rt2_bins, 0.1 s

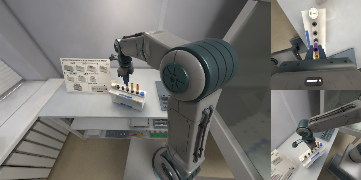R 428 297 241, 0 0 -100, 98 -19 0, 18. Base. Camera 2 164 641, 67 12 -74, 17 -98 0

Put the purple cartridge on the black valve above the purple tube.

0 128 128 126 128 128 128 255 128 128 128
